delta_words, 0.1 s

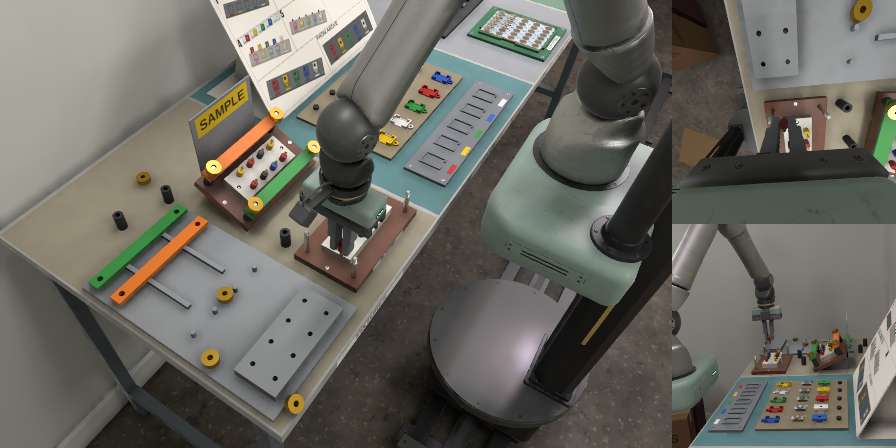R 19 666 518, -1 100 0, -83 -1 55, 11. Base. Camera 755, 1 77 64, 100 -2 0

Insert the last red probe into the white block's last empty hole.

R right 16 down 7 away 35 tipaway 0 close 4 B500500500
